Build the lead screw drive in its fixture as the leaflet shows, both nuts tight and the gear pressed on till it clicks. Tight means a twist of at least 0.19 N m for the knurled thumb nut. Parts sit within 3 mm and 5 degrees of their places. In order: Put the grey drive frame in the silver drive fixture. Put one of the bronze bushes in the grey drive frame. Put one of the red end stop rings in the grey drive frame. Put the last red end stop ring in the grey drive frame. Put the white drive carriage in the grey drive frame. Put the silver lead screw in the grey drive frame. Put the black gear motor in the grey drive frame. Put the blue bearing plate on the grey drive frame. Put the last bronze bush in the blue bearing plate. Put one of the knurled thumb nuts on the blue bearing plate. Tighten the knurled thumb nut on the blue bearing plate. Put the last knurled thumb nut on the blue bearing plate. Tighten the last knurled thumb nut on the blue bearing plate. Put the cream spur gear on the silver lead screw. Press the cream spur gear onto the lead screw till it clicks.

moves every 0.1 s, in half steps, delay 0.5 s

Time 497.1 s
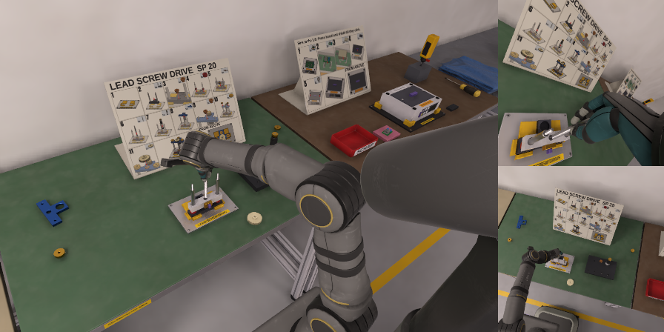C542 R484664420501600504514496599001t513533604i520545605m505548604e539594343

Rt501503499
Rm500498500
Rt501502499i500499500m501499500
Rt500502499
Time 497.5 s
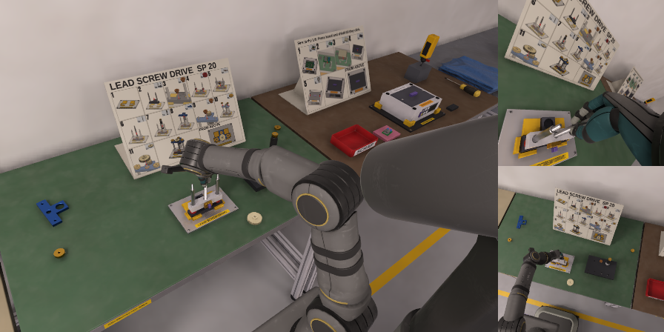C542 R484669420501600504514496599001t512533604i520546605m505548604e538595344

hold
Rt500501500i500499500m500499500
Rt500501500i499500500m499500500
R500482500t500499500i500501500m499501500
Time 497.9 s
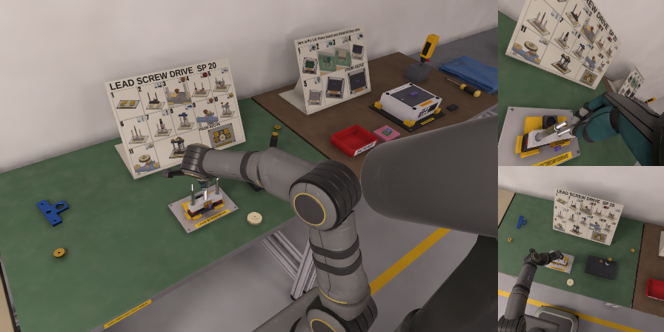C542 R484670420501600504514496599002t513532604i520546605m505548605e538595344

R500454500t500498500i500502500m500502500
R504422505t500498500i500503500m500503500
R513398513t500497500i500503500m500503500
R531396536t500493500i500507500m500507500
R559408568i500507500m500505500
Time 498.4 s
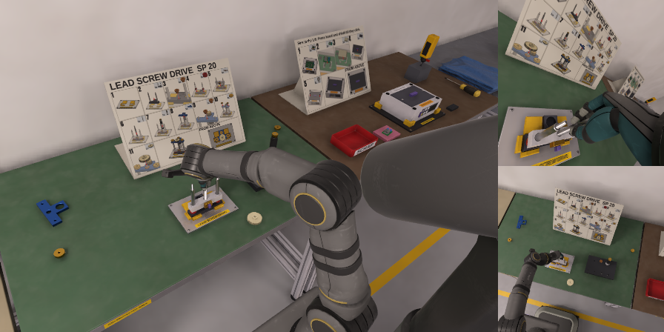C542 R484670420501600504514496599003t513532605i520546606m505548605e538595344

R583430598497500500500t500496500i500504500m500502500
R601454617t500493500i500507500m500505500
R607474625t500491500i500508500m500508500
R609490628498500501500
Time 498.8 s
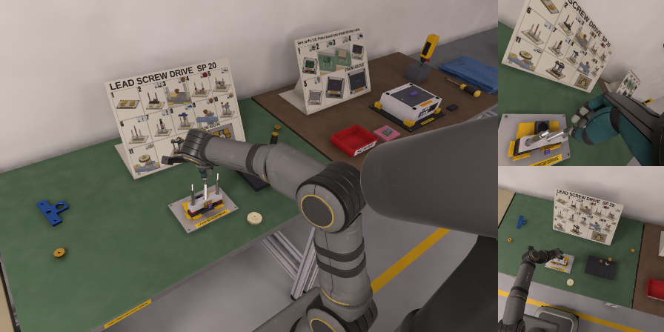C542 R486656422501600504514496599011t512528605i520550605m505553605e541594342

R611502629i500504500
R609512630
R608520629500500500500
R607530627
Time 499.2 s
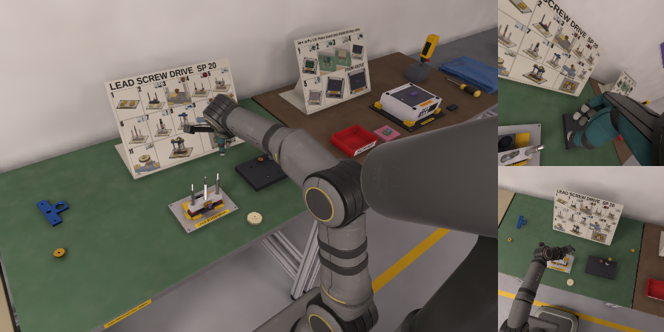C542 R500647438501600502514498599026t512520605i520559605m505559605e543595346

R602538618500500500500
R592548606
R570552582
R546554555500500500500
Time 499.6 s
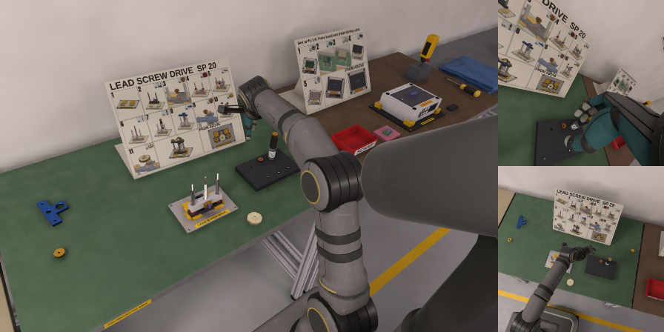C542 R517648459501600501514499599035t512516605i520563605m505563605e543600359

R524542530
R510526513
hold
hold
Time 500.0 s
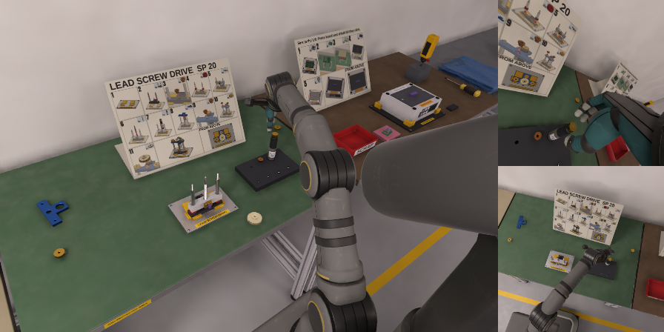C542 R532655476501600500514500599035t512515605i520563605m505563605e547610373

hold
hold
R499510498501500502500
R499524498
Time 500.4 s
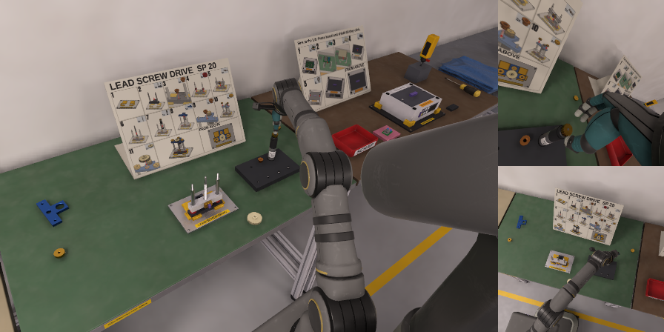C542 R535660480501600500514500599035t512515605i520563605m505563605e547613376

R499542498e507500502
R500552500
R500552500
R500546500t500505500i500497500m500497500
R500532500i500495500m500495500
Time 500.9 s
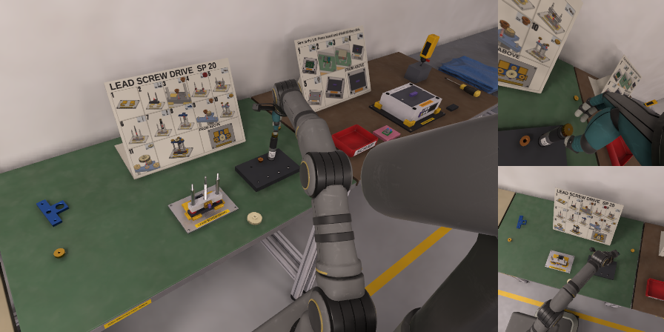C542 R535662480500600500514499599035t512515605i520563605m505563605e547613376

Rt500506500i500494500m500493500
R500508500t500505500i500494500
R500504500t500505500i500494500m500495500
Rt500502500i500498500m500498500
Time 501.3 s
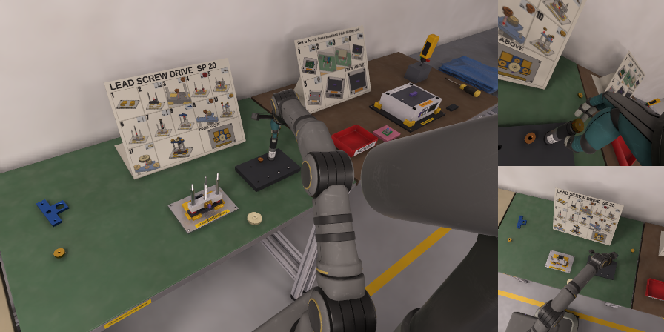C542 R535670480500600501514499599034t512516605i520562605m505563605e548614377

Rt501504499i499498499m500498499
Rt501510497i499496498m500496498
Rt502515495i499493497m500494497
Rt501513496i499494498
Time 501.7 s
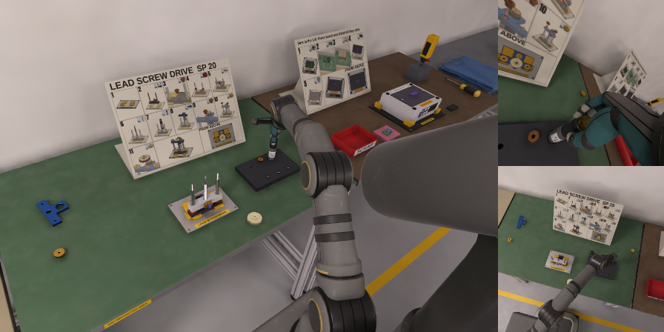C542 R535672480500600501514499599020t512523605i520555606m505556605e548614377

Rt501513496i499493498m500493497
R500484500m500493498
R500458500
R495436494500502500500
R485426484498504501500
R463432463498510501500
R435442437500516500500
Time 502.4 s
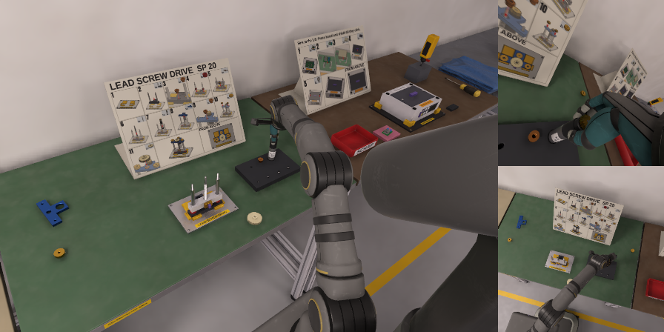C542 R535672480500600501514499599017t513525604i520554605m505555605e548614377

R409456411500522500500
R392468397500526500500
R387480390500532500500
R385488387500534500500
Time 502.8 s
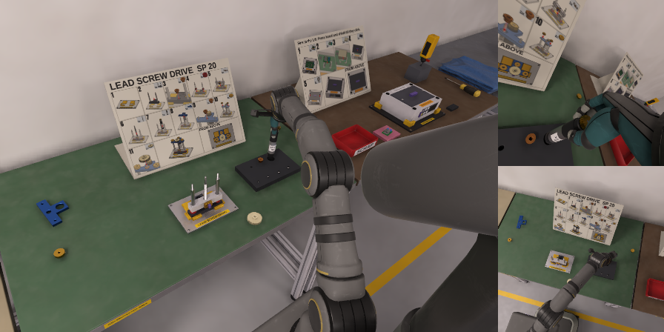C542 R533662478500600500516500599017t513525604i520554605m505555605e547612374

R385496387499536498500
R385502387499536498500
R385510387499536498500
R384516390500534500500
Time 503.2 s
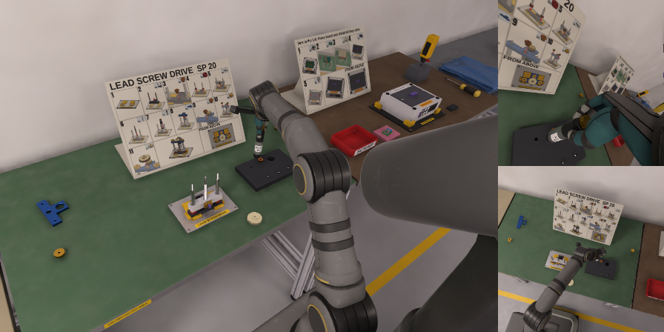C542 R518657463499600501529500596017t513525604i520554605m505555605e540604363

R392524397500530500500
R404534408499524498500
R426542429499518498500
R453546453
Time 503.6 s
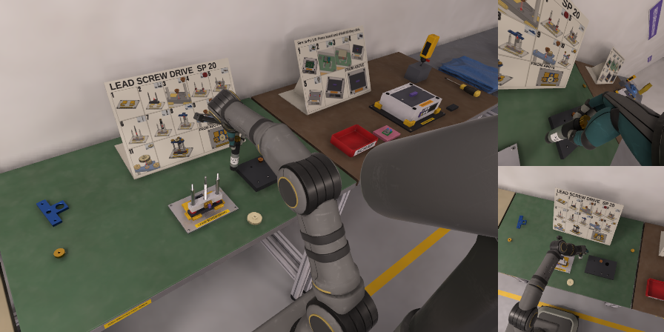C542 R499657445500600501548499588017t513525604i520554605m505555605e532602355

R476538476
hold
hold
hold
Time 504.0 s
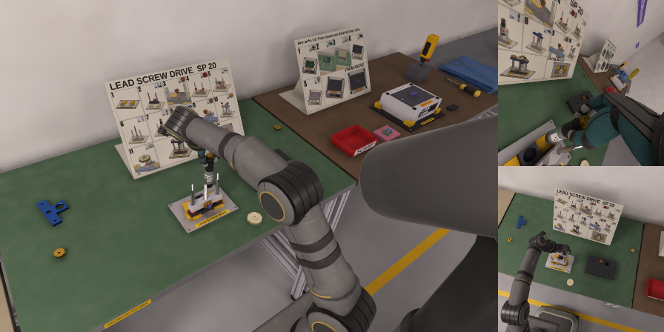C542 R483661430500600501560499580017t513525604i520554605m505555605e524604352

R501500502
hold
hold
R501500502499502498500t500513496i499494499m500493497
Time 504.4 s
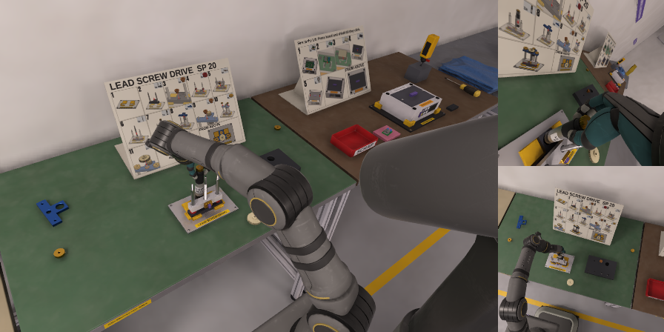C542 R480666427501600501562499579017t513525604i520554605m505555605e522606351

R501502502
R502508503498500497500
R501512502
R501518502
R501520502500500500500
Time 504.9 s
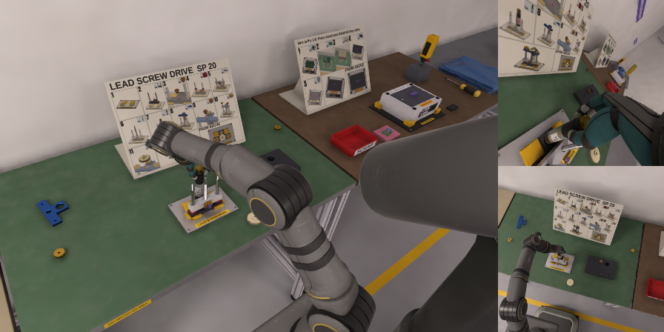C542 R480667427501600500562499579017t513525604i520554605m505555605e522606352

R501518502
hold
hold
hold
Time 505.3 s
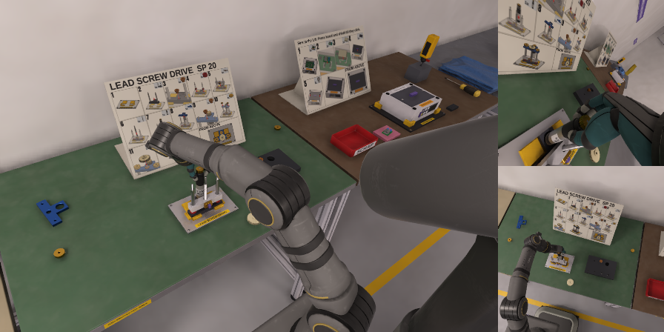C542 R480668427502600500562499579017t512525604i520554605m505555605e521607352

hold
R502502499
R502494499
R502486499
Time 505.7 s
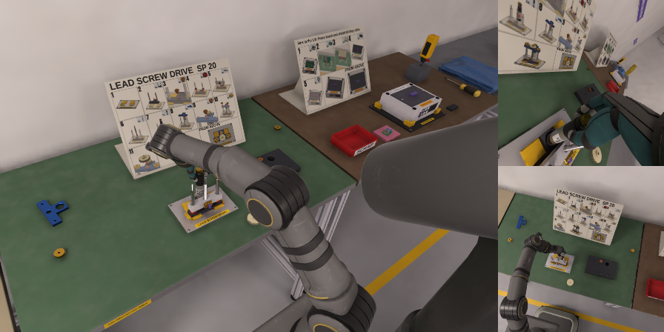C542 R480669427502600500562499579017t512525604i520554605m505554604e521607352

R501482502
R501482502
hold
hold
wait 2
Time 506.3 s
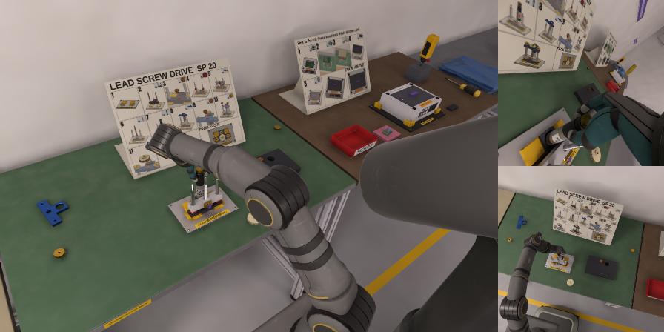C542 R480668427502600500562499578017t512525604i520554605m505555604e521607352

R500502500504500499500
R499508498507500499500
R499514498
R500516500504500499500
R501520502
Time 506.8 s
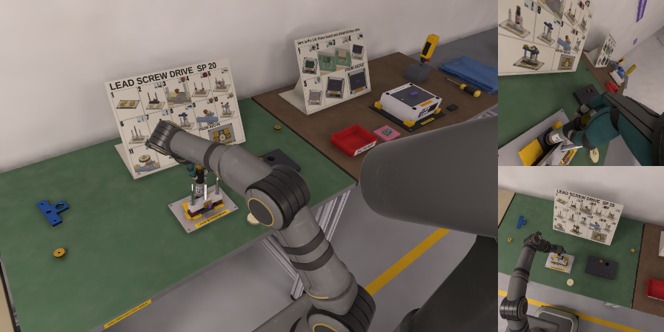C542 R480667427502600500562499578017t512525604i520554605m505555604e521606352

R501522502
hold
hold
hold
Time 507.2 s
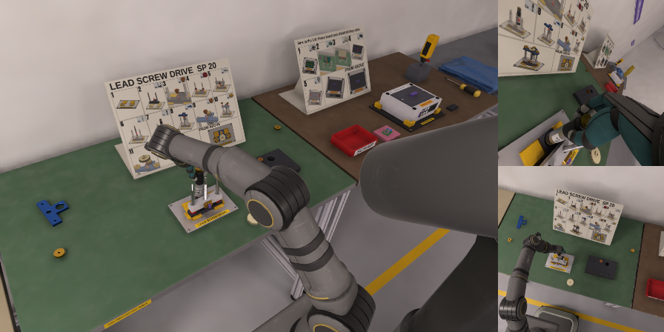C542 R479669427502600503562496578017t512525604i520554605m505555604e521606351

Rt501510498i499495499m500495499
R500496500t500503499i500498499m500498499
R500474500t500499500i500501500m500501500
R499446498t500499500m500501500
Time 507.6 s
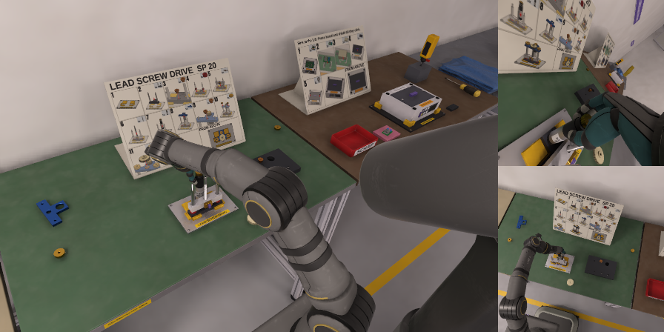C542 R479671427503600503562496578017t512525604i520554605m505555604e520607352

R499414498t500499500i500502500m500502500
R498400497t500498500i500503500m500502500
R483418491500492500500t500494500i500507500m500506500
R462452484500482500500m500505500
R431500471500460500500t501495500
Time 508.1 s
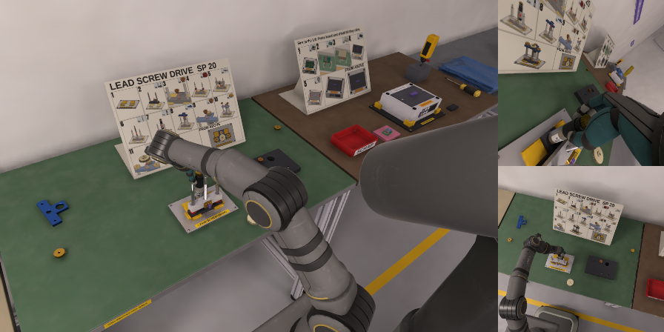C542 R479669427503600503562496578020t512523604i520555605m505556605e521607351

R405542464498440501500
R388568456498422501500t500493500i500506500m500506500
R383580455498410501500t500493500i500507500m500506500e495500497
R384580454498404501500
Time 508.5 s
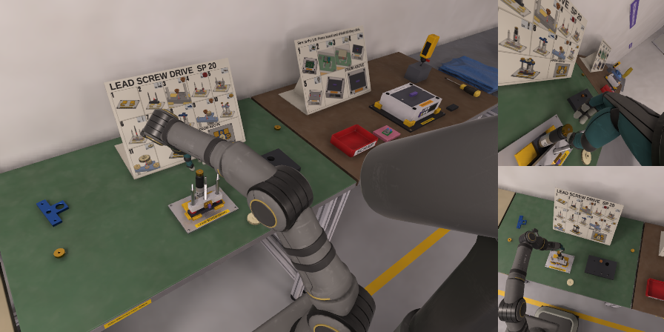C542 R477655425503600503559496580029t512519604i520561605m505561605e522605350

R387578454498402501500m500502500
R387576454498402501500
R381572454498402501500
R373566450498404501500
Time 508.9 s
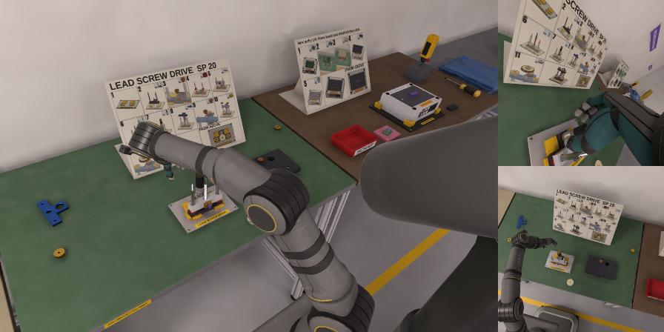C542 R461663419501600503526496597041t512513604i520566605m505566605e520605348

R370558450498408501500
R376546450498424501500
R392530461500442503500
R428516473500464503500
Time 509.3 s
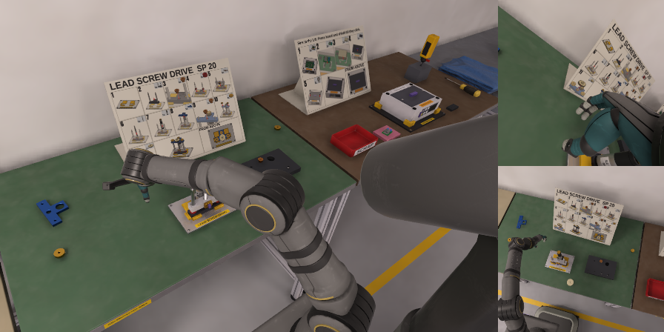C542 R442676412500600503473497596046t513510604i520569605m505568605e518608350

R462506487
hold
hold
R501500502498500501500
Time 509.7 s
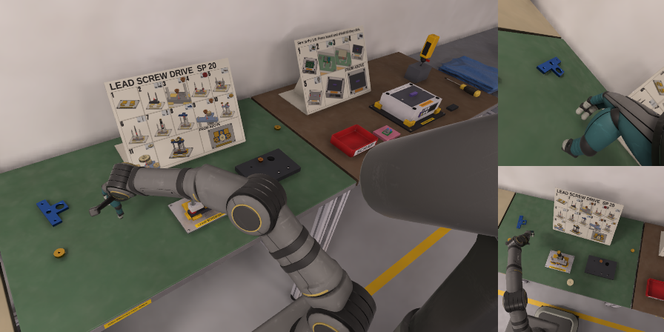C542 R422684404500600502434499575046t513510604i520569605m505568605e512617356

hold
hold
B503502500
B513508500
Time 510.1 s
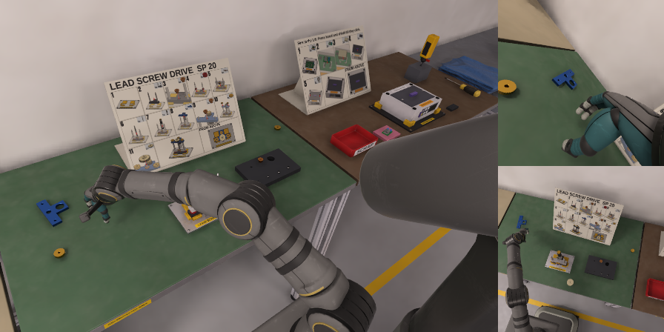C542 R417684402499600502428498569046t513510604i520569605m505568605e510621357

B526517500
B538525501
B546530501
B549531501
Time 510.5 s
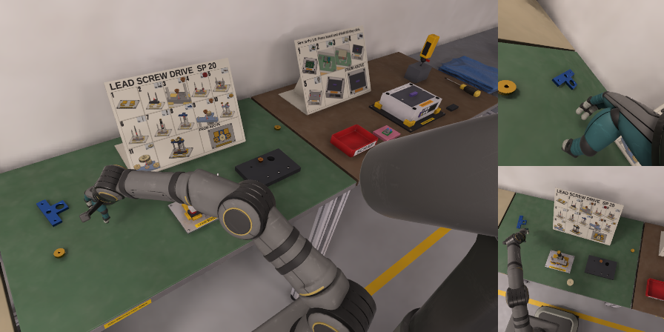C542 R417684402499600501428498569046t513510604i520569605m505568605e510621357

B546530500
B538525500
B527518500
B513508501
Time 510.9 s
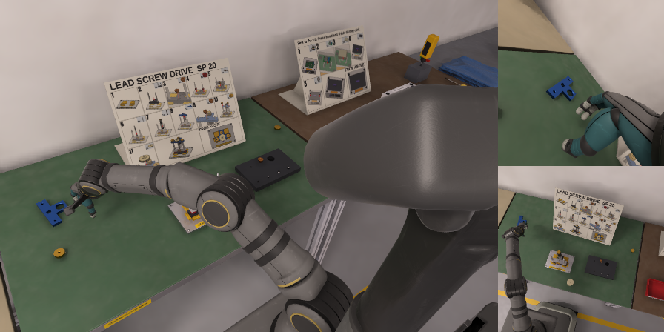C542 R401685408499600501428498569046t513510604i520569605m505568605e494621363

hold
hold
hold
hold
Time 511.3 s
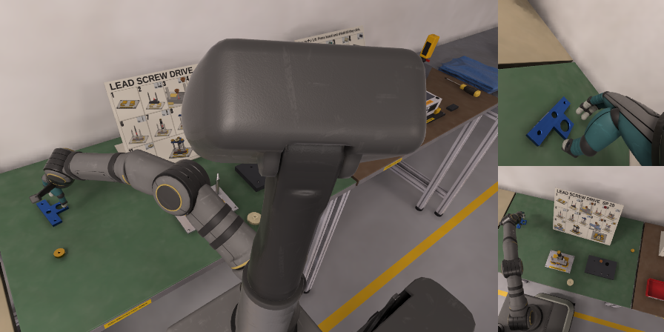C542 R383685414499600501428498569046t513510604i520569605m505568605e476621369

hold
hold
R501508502
R501518502
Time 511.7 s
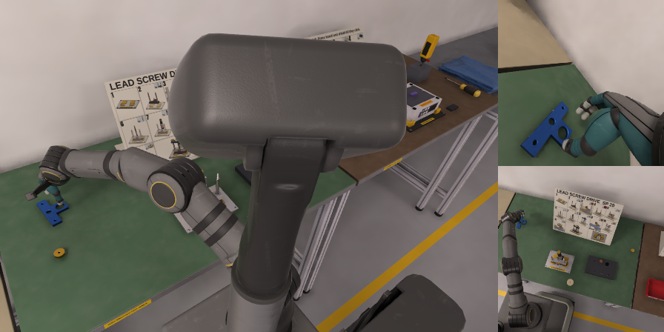C542 R383685414499600501428498569046t513510604i520569605m505568605e475621370

R501534502
R501546502
R501548502
R501540502t500504500i500497500m500498500
R501528502t500505500i500495500m500495500
Rt500505500i500493500m500493500
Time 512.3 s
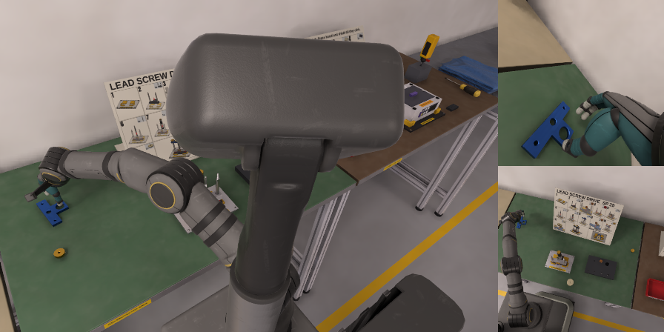C542 R382686414499600501428498569046t513510604i520569605m505568605e475622370

R501508502t500505500m500495500
Ri500495500m500496500
Rt500504500i500495500m500496500
Rt500504500
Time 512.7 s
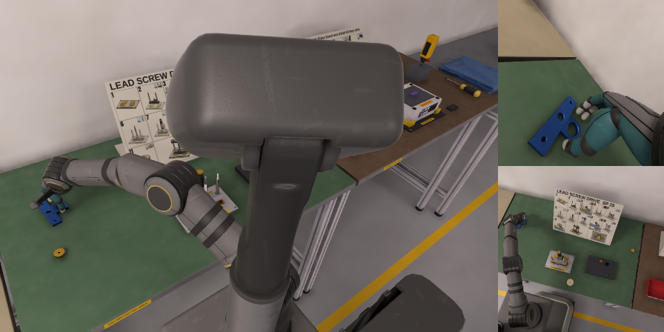C542 R382694415499600501428498569043t513512604i520567605m505567605e474624370

Rt500501500i500499500m500501500
Rt500506499i499498499m500499499
Rt501510498i499496499m500497499
Rm500496499
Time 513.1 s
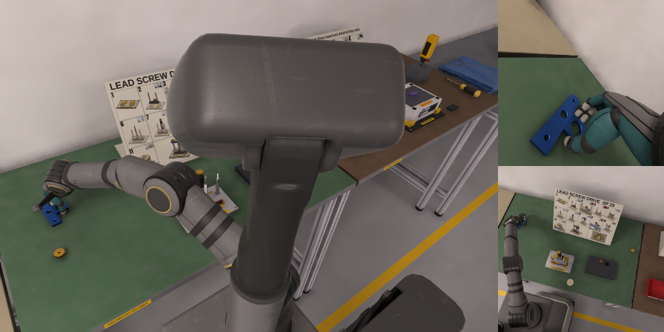C542 R383695415499600501428498569033t513515604i520561605m505561605e473624370

R501500502t501510498i499495499m500496499
R501492502t501510499
R501484502
R501476502
R500476500
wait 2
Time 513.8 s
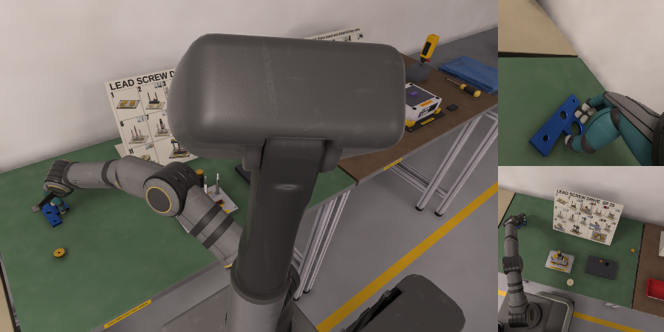C542 R383695415499600501428498569030t513517604i520559605m505559605e474624370

R501496502
hold
hold
hold
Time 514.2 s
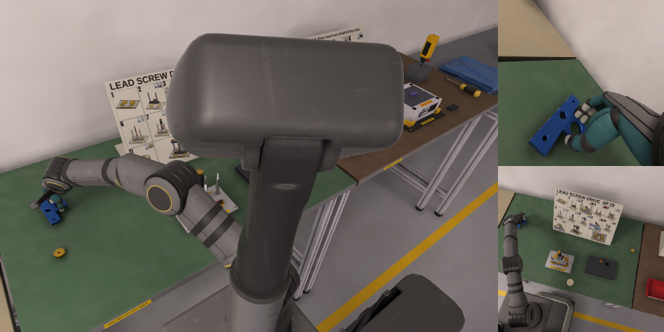C542 R382692415499600501428498569030t513517605i520559605m505559605e474623370

R503498500
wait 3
R535498505498486501500
R569496509497470500500
R597496512496458501500
R606494511496452501500
R607496509496450501500
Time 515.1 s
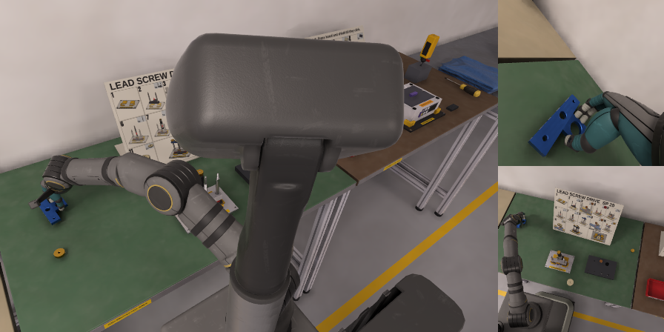C542 R383691415499600501428498569030t513517605i520559605m505559605e474623370

R607494509496450501500
R607494509494450499500t500509498i500495499
R607494509494450499500
R607494509493450501500
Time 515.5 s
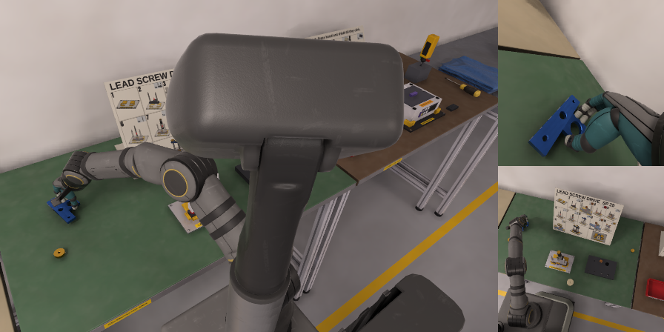C542 R395691416498600500416499555030t513517605i520559605m505559605e486615376

R606494511494450502500
R606494511494450502500e614540547
R603492510494452502500e605542539
R594494509496466501500e591530522
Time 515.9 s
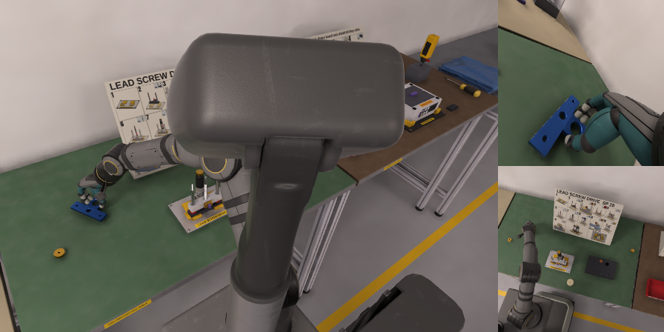C542 R412691417499600497405500530030t512517604i520559605m506559605e503612385

R583494508
R555498505
R531498504t501506499i500497500m500496500
Rm500497500
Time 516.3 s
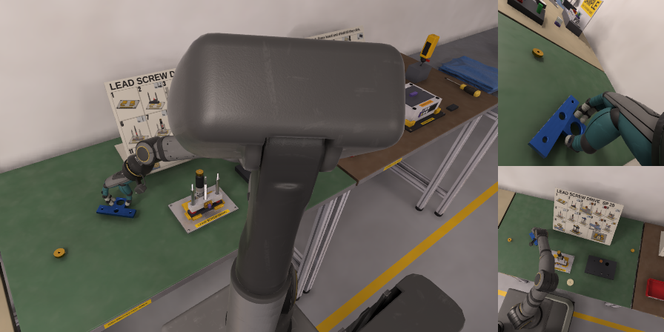C542 R428690419500600495400500504030t512517604i520559605m506559605e522617393

Rt500496502i500503501m500502501
hold
R500500500
hold
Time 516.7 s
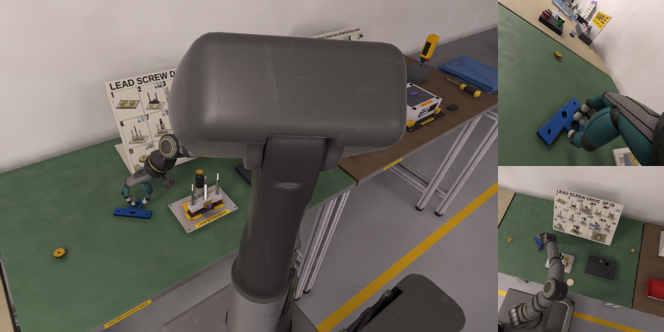C542 R439690419500600494400499495017t513526603i520554604m505555604e531618393

Rt500499500
hold
R500500500
hold
